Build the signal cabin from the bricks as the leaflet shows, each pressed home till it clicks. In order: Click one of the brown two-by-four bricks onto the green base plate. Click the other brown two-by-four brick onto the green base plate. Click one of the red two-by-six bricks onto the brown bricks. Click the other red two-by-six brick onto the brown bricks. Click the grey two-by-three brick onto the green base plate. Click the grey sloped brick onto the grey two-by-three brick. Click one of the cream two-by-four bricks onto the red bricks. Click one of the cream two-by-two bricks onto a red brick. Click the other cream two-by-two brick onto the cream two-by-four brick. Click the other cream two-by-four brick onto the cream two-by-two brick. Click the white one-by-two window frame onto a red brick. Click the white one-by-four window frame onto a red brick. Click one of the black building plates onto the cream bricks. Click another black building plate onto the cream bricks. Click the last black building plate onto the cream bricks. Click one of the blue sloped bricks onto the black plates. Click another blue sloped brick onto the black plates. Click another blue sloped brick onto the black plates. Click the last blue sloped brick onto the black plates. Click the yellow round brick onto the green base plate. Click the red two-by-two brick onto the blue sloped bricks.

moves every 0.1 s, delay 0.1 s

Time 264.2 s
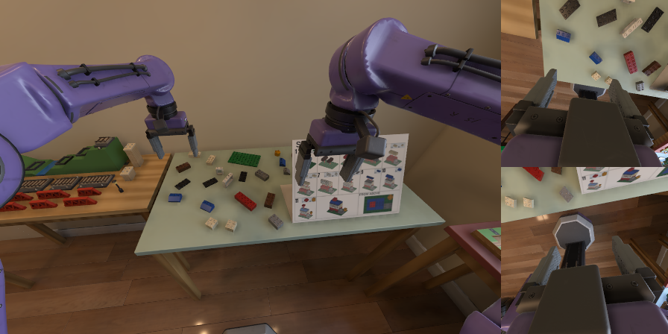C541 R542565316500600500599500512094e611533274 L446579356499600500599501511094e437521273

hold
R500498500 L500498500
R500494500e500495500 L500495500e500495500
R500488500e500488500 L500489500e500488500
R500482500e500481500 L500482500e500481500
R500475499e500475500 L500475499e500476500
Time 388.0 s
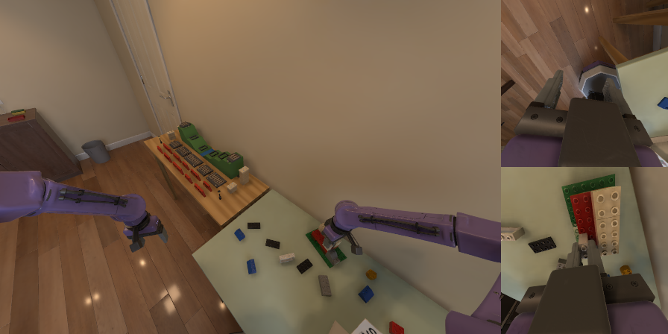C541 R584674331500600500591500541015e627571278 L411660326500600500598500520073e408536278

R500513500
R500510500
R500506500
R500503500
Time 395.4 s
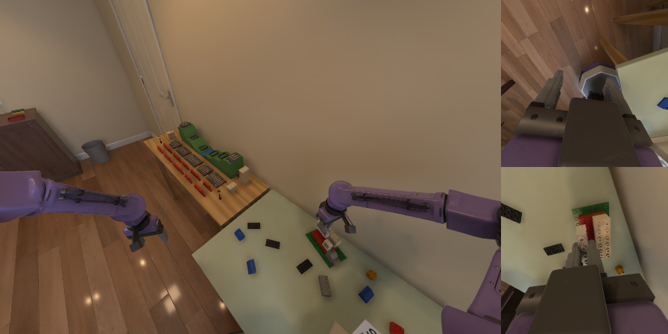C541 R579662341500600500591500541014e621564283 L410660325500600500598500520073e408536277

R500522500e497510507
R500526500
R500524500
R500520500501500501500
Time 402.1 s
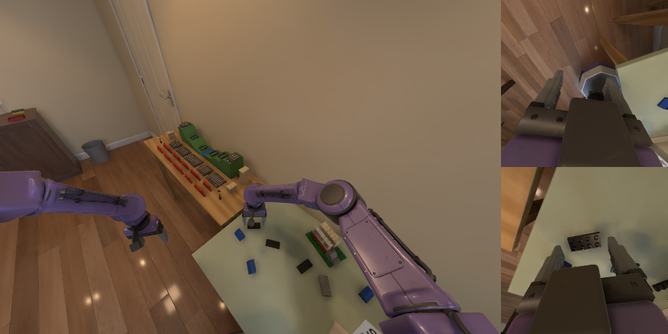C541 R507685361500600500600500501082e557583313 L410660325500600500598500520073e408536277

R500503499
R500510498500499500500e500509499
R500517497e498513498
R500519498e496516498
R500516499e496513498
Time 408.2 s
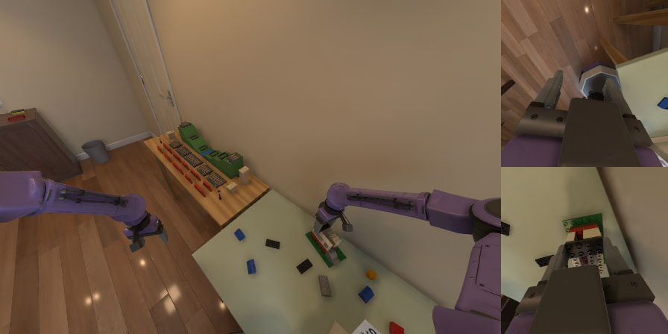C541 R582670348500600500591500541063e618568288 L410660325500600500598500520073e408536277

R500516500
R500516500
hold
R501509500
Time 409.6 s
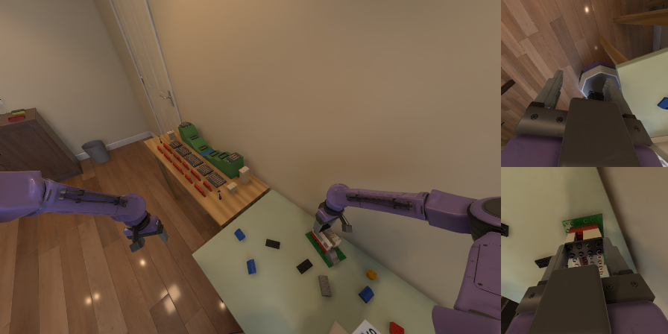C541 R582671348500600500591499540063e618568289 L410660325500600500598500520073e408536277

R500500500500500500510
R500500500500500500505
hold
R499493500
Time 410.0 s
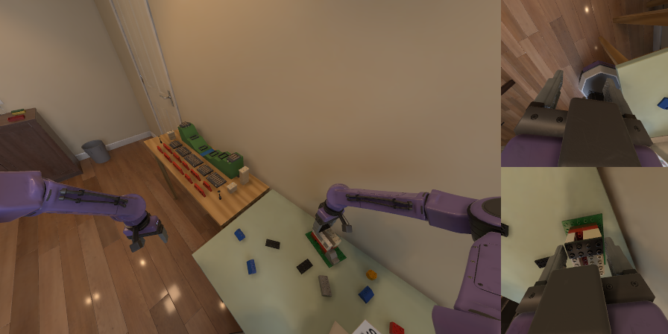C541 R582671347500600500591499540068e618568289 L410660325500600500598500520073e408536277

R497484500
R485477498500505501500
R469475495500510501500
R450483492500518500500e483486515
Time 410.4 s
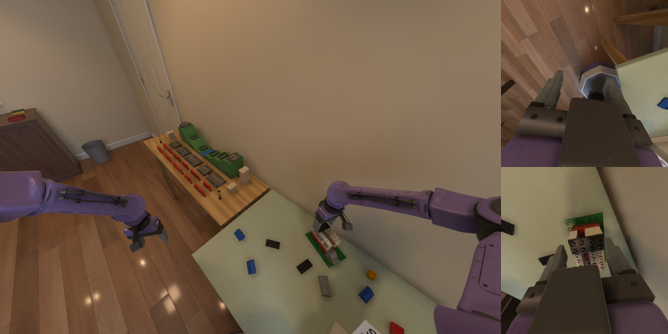C541 R580667347500600501592500538068e618566288 L410660325500600500598500520073e408536277

R436496489500524500500
R430514486500528500500
R430529485500530500500
R432539485500531501500e445506540
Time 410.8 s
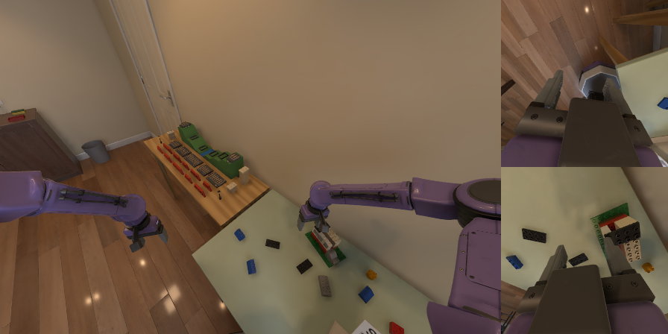C541 R561666344501600501599499514068e611562294 L410660325500600500598500520073e408536277

R432543486500531501500e441512538
R436541488500527501500e444517532
R440536490500521501500e447518526
R450528492500514501500e456518519
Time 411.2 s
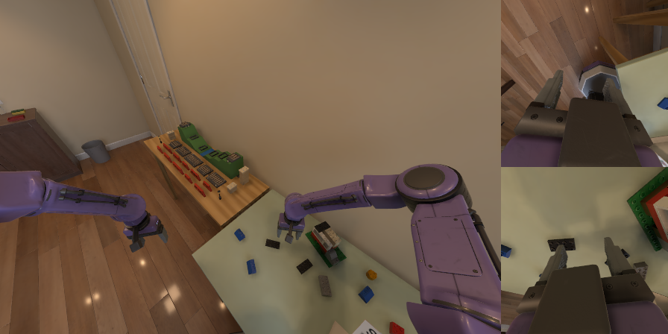C541 R541679340501600500599499483068e593564306 L410660325500600500598500520073e408536277

R460522495
R474514496
hold
hold
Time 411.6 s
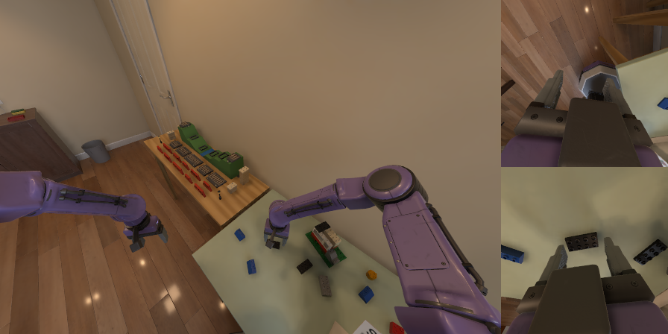C541 R529685338501600500597499474068e581569311 L410660325500600500598500520073e408536277

hold
hold
R500500500500500500513
hold
hold
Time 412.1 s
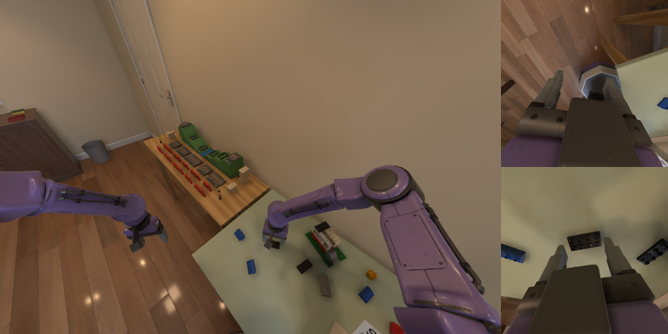C541 R528686338500600500597500474069e580570312 L410660325500600500598500520073e408536277

hold
R500501500
R500506499
R500514499500499500500
R500518499
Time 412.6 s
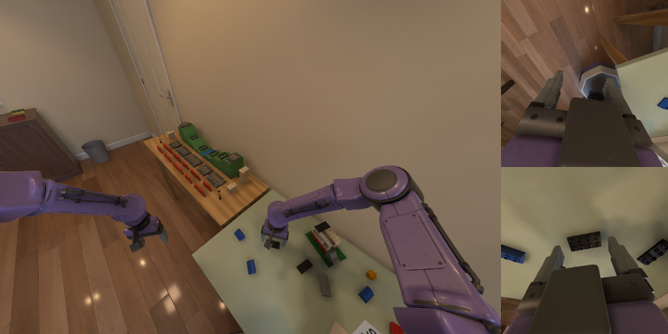C541 R528687338500600500597500474081e580570312 L410660325500600500598500520073e408536277

R500518499
R500513499
R500508500
hold
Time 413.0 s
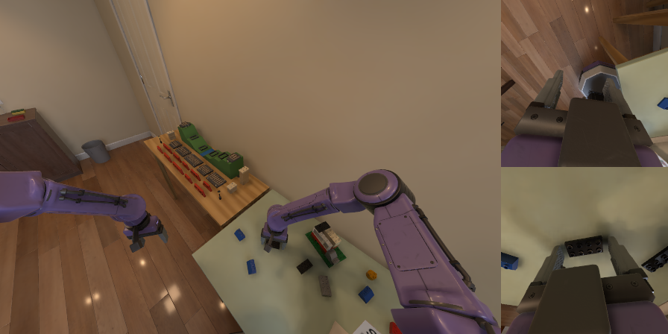C541 R528692337500600500597500475081e578574312 L410660325500600500598500520073e408536277

hold
hold
R500500499500500500460
R500500499500500500460
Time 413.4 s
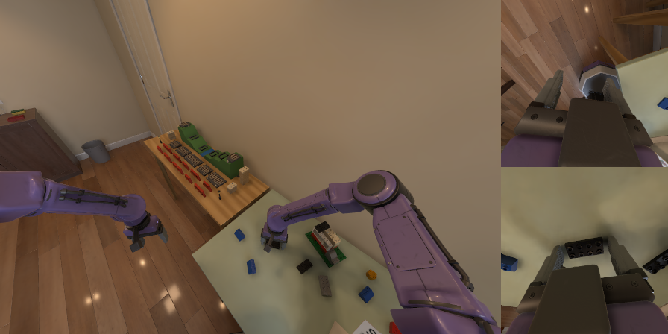C541 R528692338500600500597500475079e577574313 L410660325500600500598500520073e408536277

R500500499500500500460
R500500500500500500490
R500499500500500500490
R503492500500500500490e508496498
R507482500
R519470500500496500500
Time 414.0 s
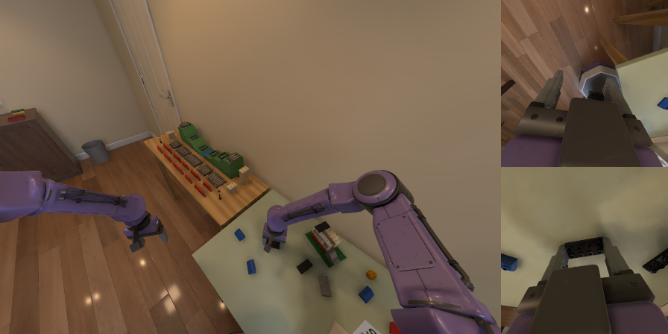C541 R528692337500600500597500475063e578574312 L410660325500600500598500520073e408536277

R532461501500491500500
R546453500500483500500e553470477
R556448499500476500500e562470468
R564448498500470500500e568476459
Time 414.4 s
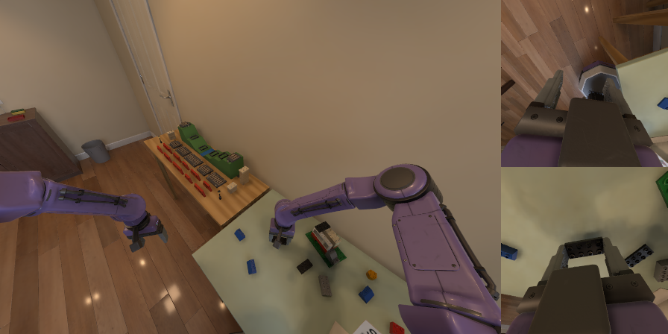C541 R536681338500600500598500482063e588566309 L411660325500600500598500520073e408536277

R570452498499466500500e570485451
R576461499499466499500e567497447
R581472501499467499500
R579485503499473499500
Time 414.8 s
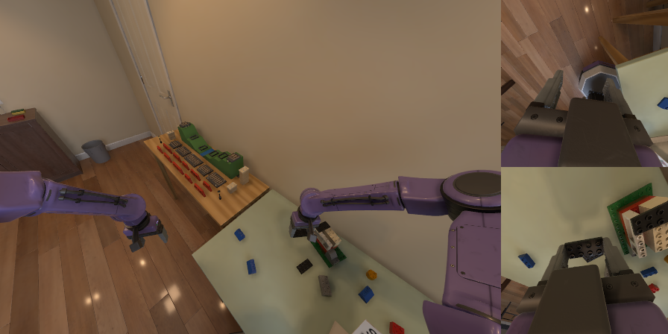C541 R557666338499600501599501515063e609560295 L410660325500600500598500520073e408536277

R574497504500481499500
R558509504500489499500
R541518503
R524517502
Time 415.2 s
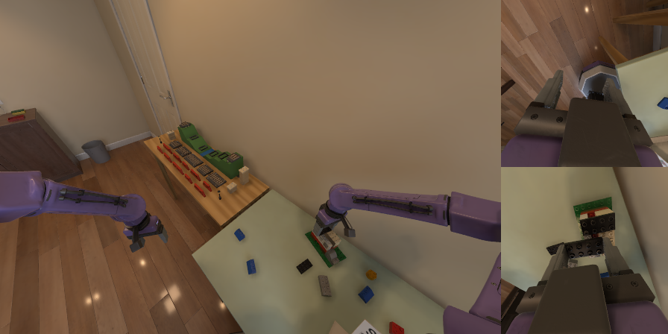C541 R580663339499600500592501539063e623564281 L410660325500600500598500520073e408536277

R512511501500499499500
hold
hold
hold
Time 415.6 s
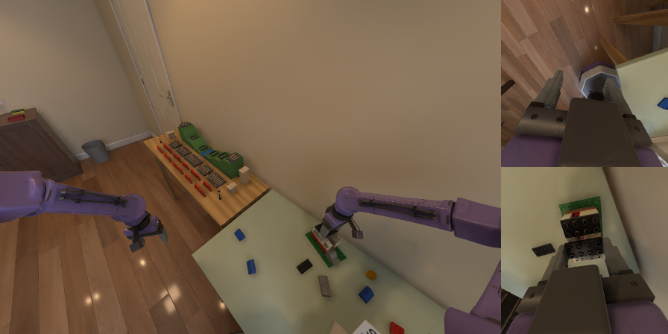C541 R586667340500600500591500541063e624566280 L410660325500600500598500520073e408536277

R500500500
hold
R499505500
R499509500
R499510501e498504504
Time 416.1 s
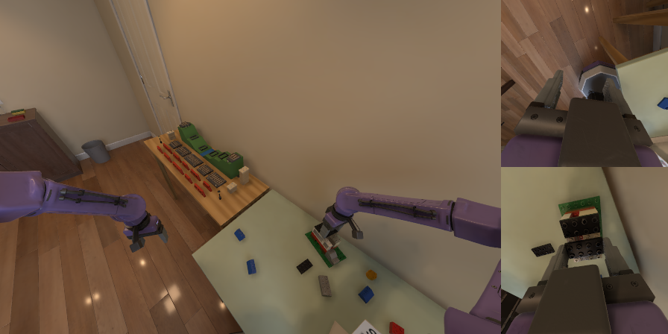C541 R586667340500600500591500541063e624566281 L410660325500600500598500520073e408536277

R499508502
R500506502
R500504501
R500503500
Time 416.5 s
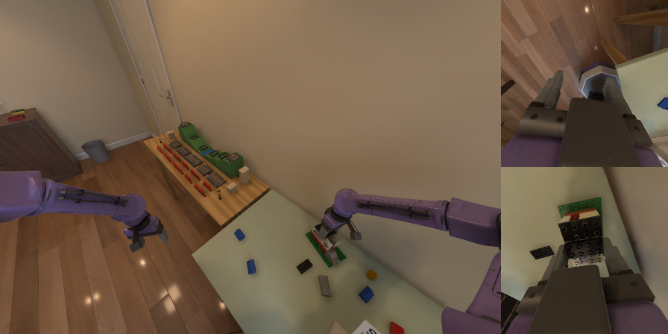C541 R585670340500600500591500541063e623567282 L410660325500600500598500520073e408536277

hold
hold
R500505500
R500508500
R500512500
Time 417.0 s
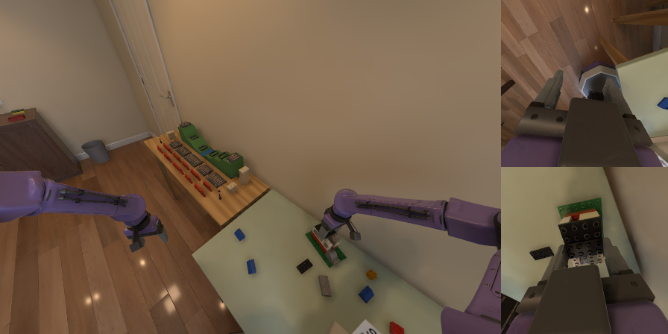C541 R586671340500600501591500541063e623567283 L410660325500600500598500520073e408536277

R500516500
R500515500
hold
R501509500
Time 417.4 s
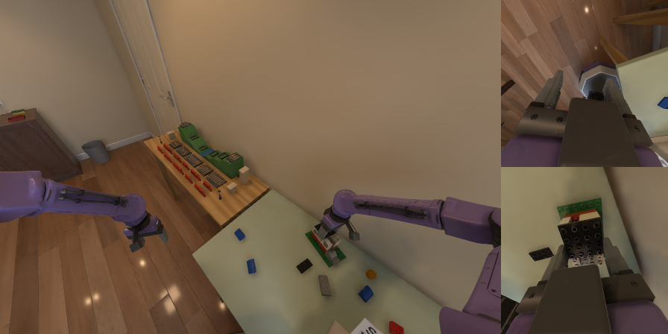C541 R586672341501600501591499541063e622567285 L411660326500600500598500520073e408536278

R501505500
R501503500
R501501500
hold
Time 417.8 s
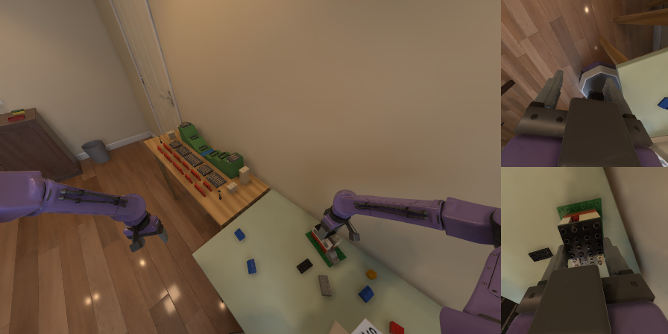C541 R586672341501600501591499541063e622567284 L411660325500600500598500520073e408536277

hold
hold
R500500500500500500500
hold
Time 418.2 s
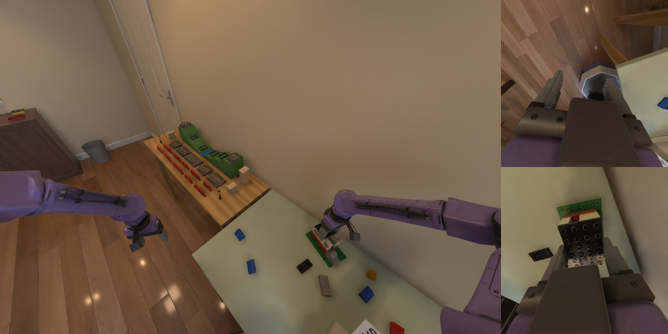C541 R586671340501600501591499541063e622567283 L410660325500600500598500520073e408536277

hold
hold
R500500500500500500510
R500500500500500500505
hold
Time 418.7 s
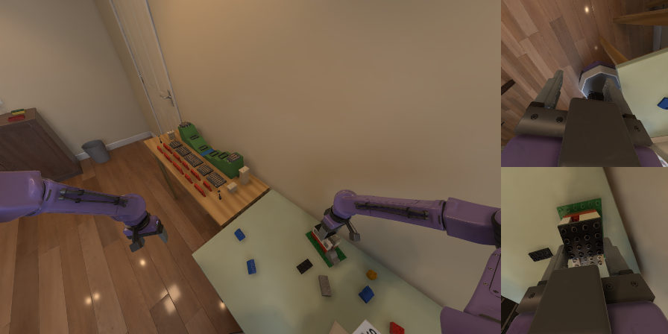C541 R586671340501600501591499541068e622567283 L410660325500600500598500520073e408536277

hold
hold
R499493499499500501500
R497484496
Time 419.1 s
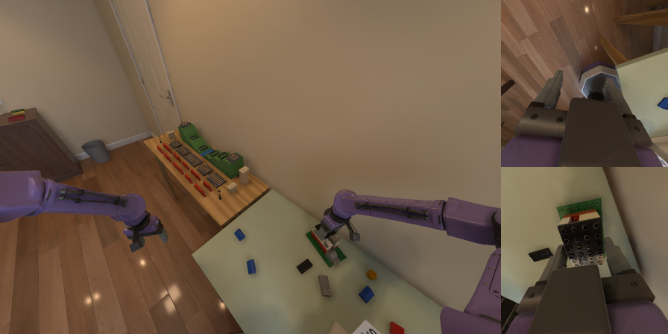C541 R586671340501600501591499541068e622567283 L410660325500600500598500520073e408536277

R489475488499499501500
R479472477500498500500
R465481465500496500500e507495487
R455496456500495500500e501497497
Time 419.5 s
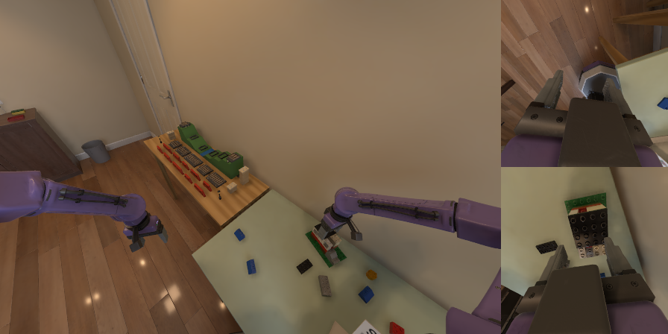C541 R583666337500600500591500541068e624565280 L410660325500600500598500520073e408536277

R451517453500494500500e492500512
R452534455500494500500e483502526
R458546461499495500500e478507534
R466550468499496501500
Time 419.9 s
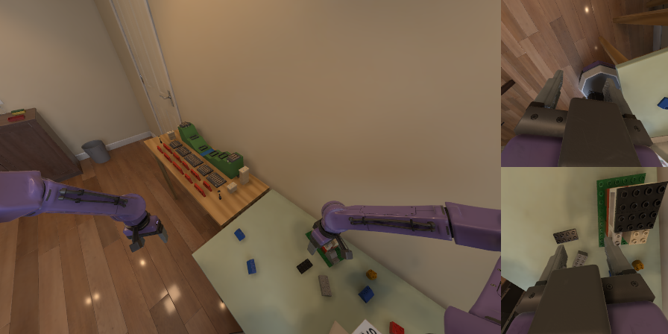C541 R568669323501600501588499547068e623564281 L410660325500600500598500520073e408536277

R475546477499496501500
R483538484
R490526491
hold
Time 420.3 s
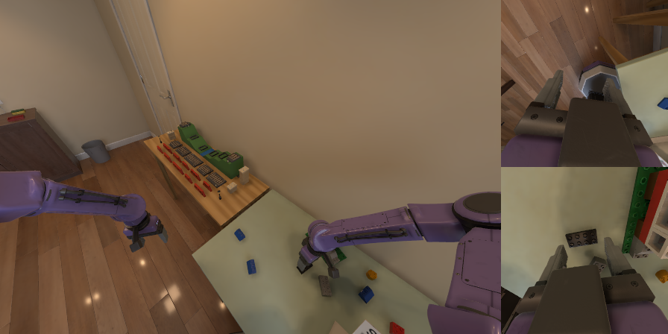C541 R560683315501600500586500550068e615568292 L410660325500600500598500520073e408536277

hold
hold
hold
R500500500500500500513
hold
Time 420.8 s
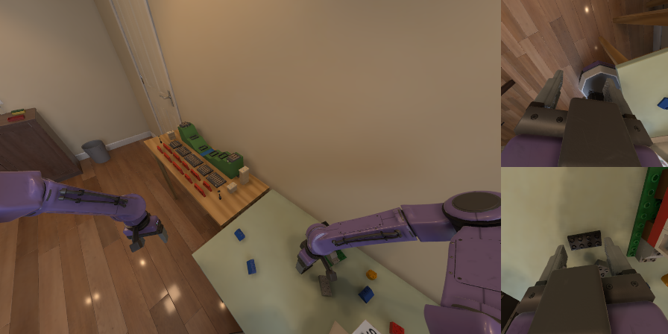C541 R559686314500600500586500551068e613570294 L410660325500600500598500520073e408536277

hold
hold
hold
R500506500
R501514500
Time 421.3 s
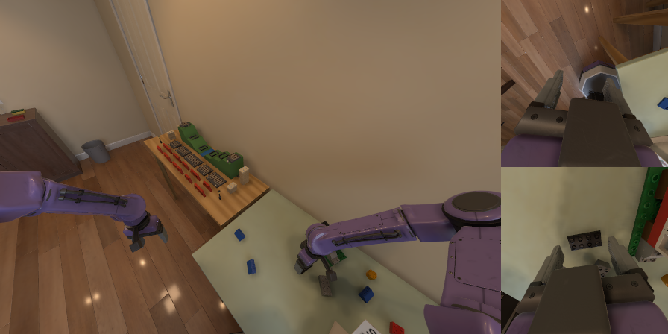C541 R559686315500600500586500551081e613570294 L410660325500600500598500520073e408536277

R501519501
R501518501
R500513500
hold
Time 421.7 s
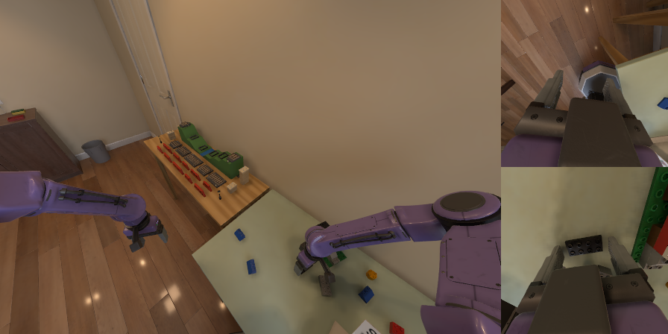C541 R559691315500600500586500550081e611572296 L410660325500600500598500520073e408536277

hold
R500501500
hold
hold
R500500500500500500460
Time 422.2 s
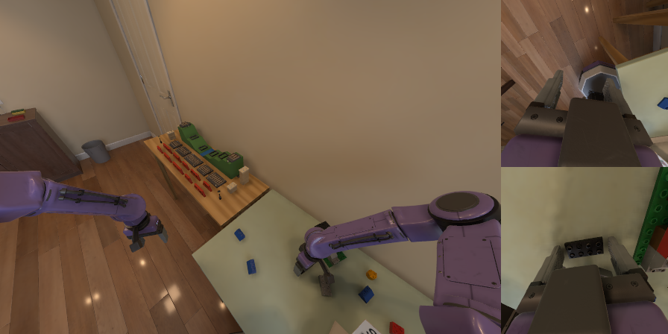C541 R559692315500600500586500551081e611573296 L410660325500600500598500520073e408536277

R500500500500500500460
R500500500500500500460
R500500500500500500490
R500496500500500500490
R501487500500500500490e509494492
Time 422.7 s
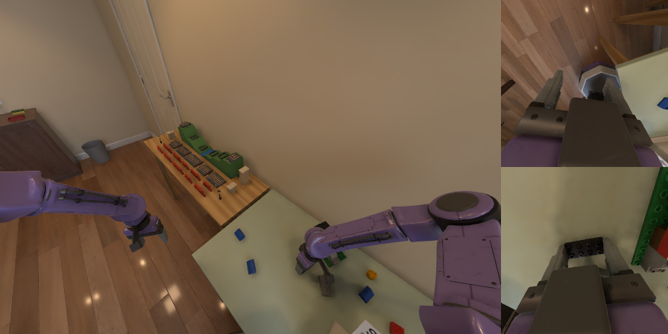C541 R559692315500600500586500551063e611573297 L410660325500600500598500520073e408536277

R504475501501501500500
R509461501500502500500
R517450504500504500500
R526441509500505500500e534481454
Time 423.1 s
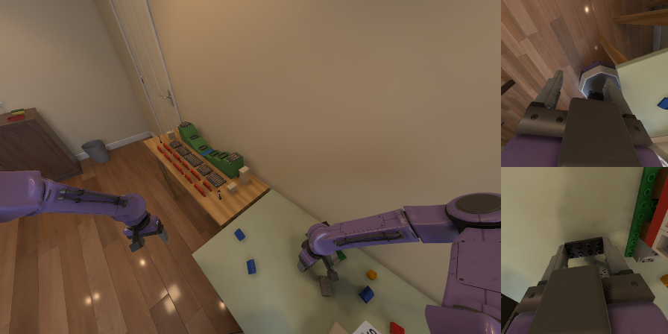C541 R561684315500600500587500549063e614570293 L410660325500600500598500520073e408536277

R535440516500506500500e537488446
R545448525500506500500e533499448
R551463531499506500500e525506458
R553483534
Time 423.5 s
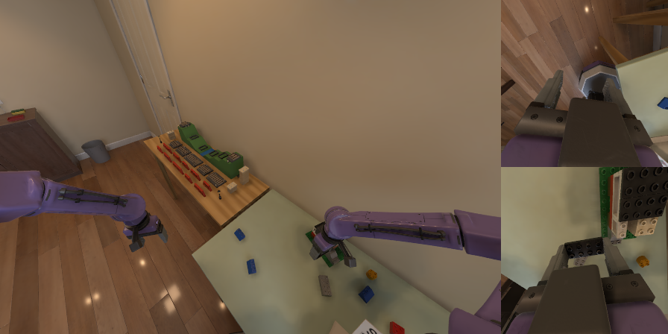C541 R572666321500600501590500544063e626565278 L410659325500600500598500520073e408536277

R549499532499503499500
R539509527
R528511520
R516508512
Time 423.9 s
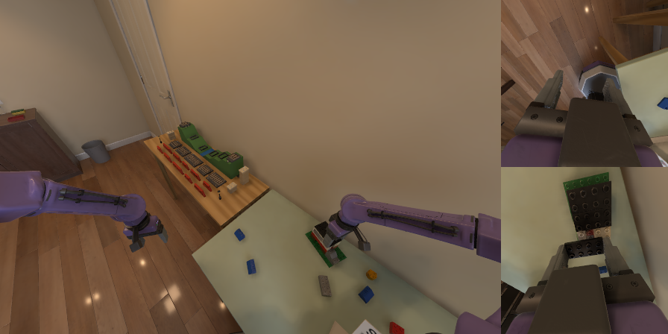C541 R586666330500600500591500541063e629568272 L410660325500600500598500520073e408536277

hold
hold
hold
hold
R501505501
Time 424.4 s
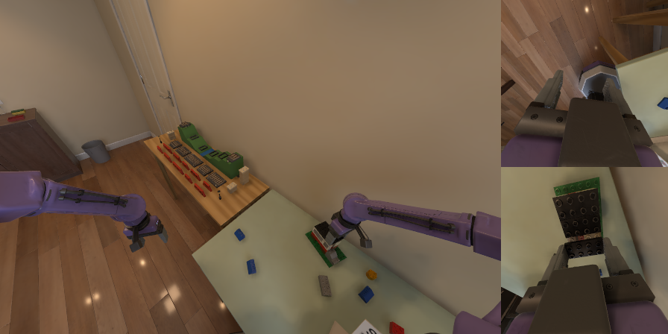C541 R589667332500600500591500541063e628568273 L410660325500600500598500520073e408536277

R501510501
R501511501
R500508502
R500505501
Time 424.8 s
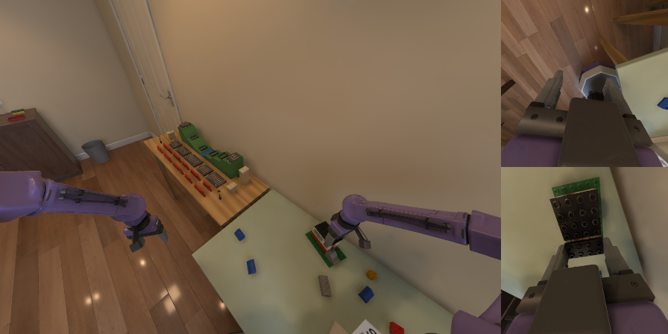C541 R589670333500600500591500541063e628568274 L410660325500600500598500520073e408536277

R499504501
hold
R500502500
hold
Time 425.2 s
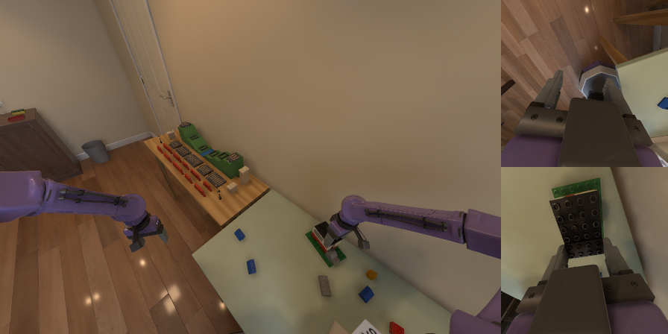C541 R589671333500600500591500541063e627568276 L410660325500600500598500520073e408536277

hold
R501505500
R501508500
R500512500
R500516500
R500516500
